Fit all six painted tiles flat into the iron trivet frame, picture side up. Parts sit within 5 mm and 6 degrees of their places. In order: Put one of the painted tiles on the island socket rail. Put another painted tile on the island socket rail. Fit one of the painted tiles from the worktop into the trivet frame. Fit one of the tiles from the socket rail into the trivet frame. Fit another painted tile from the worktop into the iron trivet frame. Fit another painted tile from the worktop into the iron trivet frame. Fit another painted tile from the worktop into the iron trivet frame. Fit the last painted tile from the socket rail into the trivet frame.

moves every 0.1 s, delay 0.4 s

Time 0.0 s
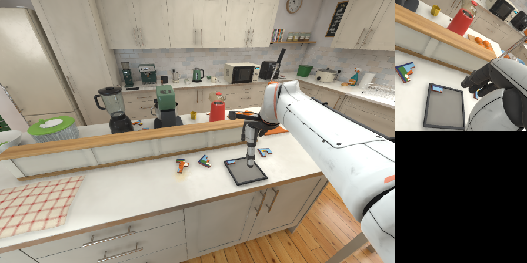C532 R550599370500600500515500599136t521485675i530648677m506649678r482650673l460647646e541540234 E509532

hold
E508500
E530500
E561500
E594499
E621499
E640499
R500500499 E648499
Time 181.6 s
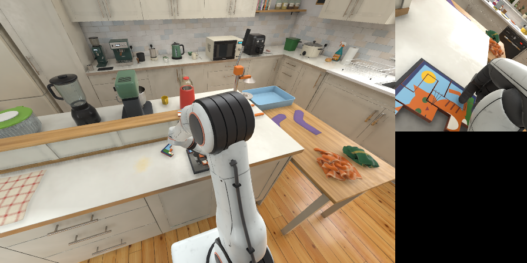C541 R512678387508600500595492530040t522524677i522608678m509562605r486556593l469555585e510545305 E483541

R476489509500493500500
R466496513500488501500
R458499515500483502500
R454501516500482502500
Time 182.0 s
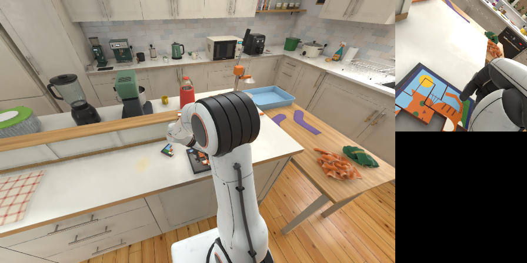C541 R511673388508600501595492530050t521518677i522616678m509562605r486557594l469555585e511544303 E483541

R452502518500482502500
R450502519499481503500
R450502519499481503500
R452502518500482503500
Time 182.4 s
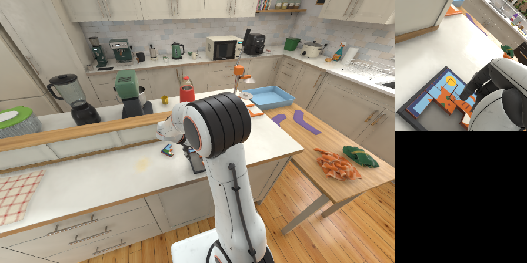C541 R495671394507600501587493548051t522517677i522616678m509562605r486557594l469555585e507545303 E483541

R452502518500482503500
R460502515500483503500
R469503512500485503500
R478506508501490502500
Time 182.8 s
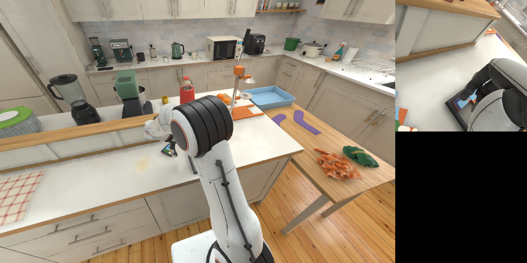C541 R473673402504600501571496570051t522517677i522616678m509562605r486557594l469555585e501548306 E483541

R484508506501496502500
R492506503
hold
hold
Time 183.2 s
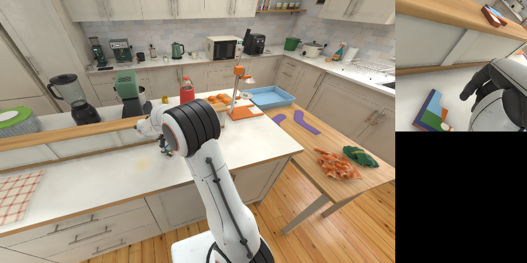C541 R456675408502600500553499585051t522517677i522616678m509562605r486557594l469555585e496552309 E483541

hold
hold
hold
R499502499t500507500i500495500
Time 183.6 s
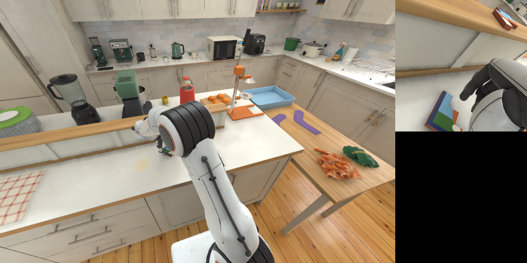C541 R453677409501600501551499586051t522517677i522616678m509562605r486557594l469555585e493554311 E483541

R498504498
R498507498499499500500t500506500i500495500
R499508498t500504500i500495500
R500508499t500503500i500495500
R501507499t500504500i500495500
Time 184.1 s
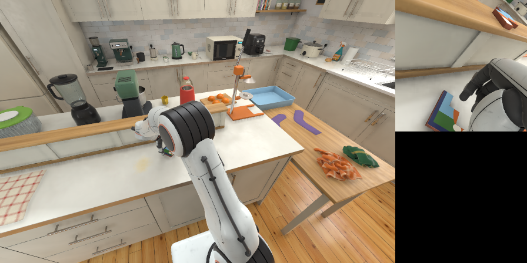C541 R452678409501600501551499586046t521520677i522614678m509562605r486557594l469555585e493554311 E483541

R501505499t500504500i500495500
R501503499t500505500i500495500
R501502500t500505500i499496500
R501502500t500504500i500501500
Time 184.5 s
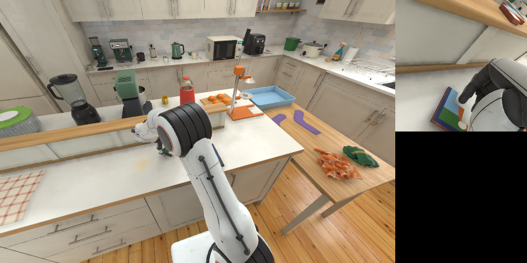C541 R452681409501600500551500586038t521525677i522607678m509562605r486557594l469555585e492556312 E483541

R502502499t500504499i500496499
R502503499t502513498i502486498m500500497r500501497l501501497
Rt502522495i502477495m500500495r500500496l501501496
R502503499t503525494i503476494r500500496
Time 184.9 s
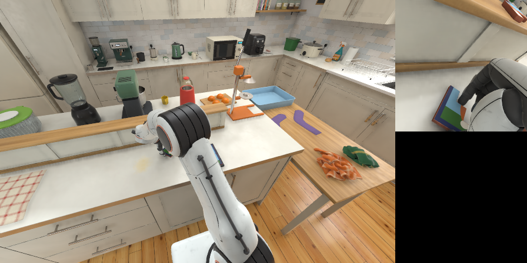C541 R451683409500600500551500586032t521529677i521603678m509562605r486557594l469555585e491556313 E483541

Rt503526494i503476494m500500495r500500496l501501496
Rm500500496r500500496
Rm500500496r500500496l501501497
Rt502525494m500500496r499501496l500501497
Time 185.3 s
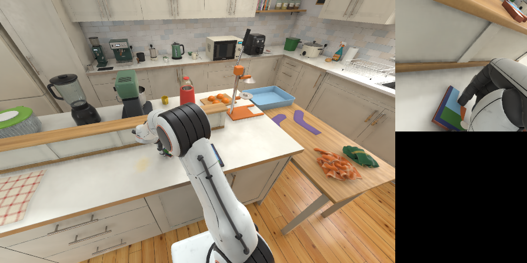C541 R451683409500600500551500586029t521531676i522601678m509562601r486557590l470556582e491556313 E483541

Rm500500496r499501496l500501497
Rm500500496r500501496l500501497
R502503499500500499500m500501496r500501497l500501497
hold
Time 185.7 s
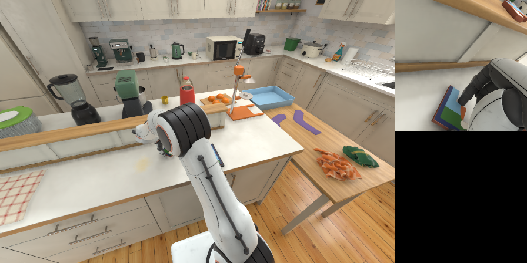C541 R451683409500600500551500586029t521531676i522601678m509562596r486557586l470557578e491556313 E483541

Rm500502498r499502498l500501498
hold
hold
hold
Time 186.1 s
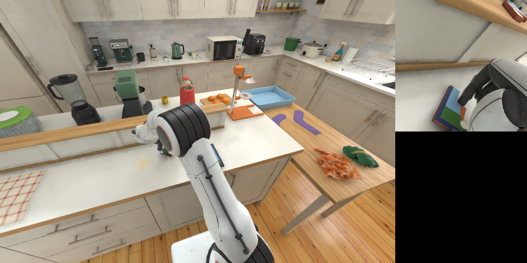C541 R451683409501600500551500586029t521531676i522601678m509562591r486559581l469559574e491556313 E483541

R502496499
R503489498
R507479497
R514474496500499500500
R520477496500494500500
R524485494500488500500
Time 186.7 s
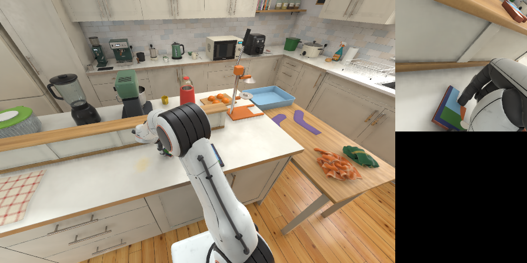C541 R452682409501600500551500586030t521531676i522601678m509564589r486560580l469560572e492556313 E483541

R530488493500484500500
R535487491500482501500
R539486490500482501500
R540487490500483500500
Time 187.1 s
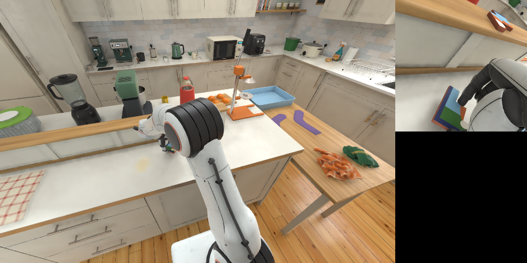C541 R458673407501600500545499589030t521531676i522601678m509564589r486560580l469560572e497551308 E483541

R541487490500482500500
R537488490499483500500
R531491490499486500500
R522495492500490500500
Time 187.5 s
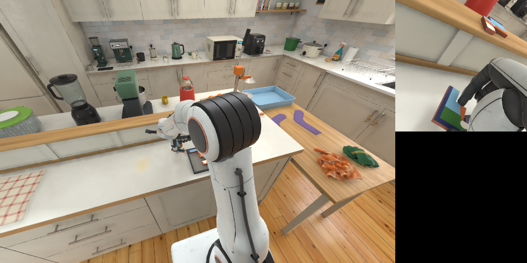C541 R473668404501600500519500598030t521531676i522601678m509564589r486560580l469560572e510542299 E483541

R517497492500491500500
R515498492499491500500
R515499491500493500500
R515502487500495500500
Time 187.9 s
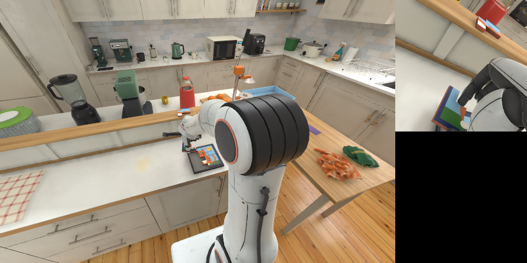C541 R487664400500600500496500600030t521531676i522601678m509564589r486560580l469560572e520538289 E483541

R514503485499495500500
R514504485499495500500
R512504486500495501500
R510507485500495501500
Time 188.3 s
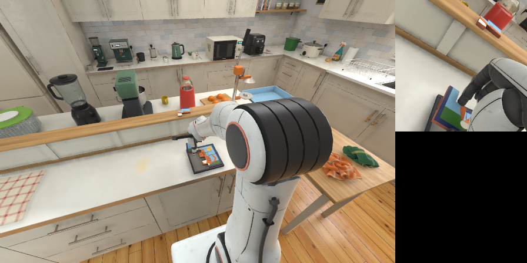C541 R493664396500600500484500599030t521531676i522601678m509564589r486560580l469560572e523537285 E483541

R507509485500495500500
R506511484499496500500
R507511483499496500500
R506511485500497500500
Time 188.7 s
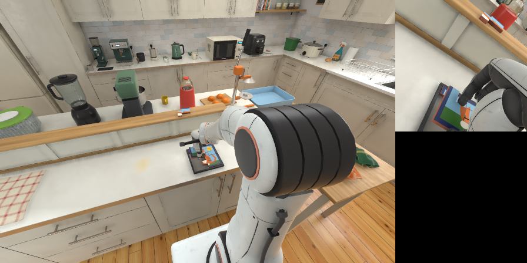C541 R499666390500600500477500597030t521531676i522601678m509564589r486560580l469560572e525536281 E483541

R505512488500498500500
R504512491
hold
hold
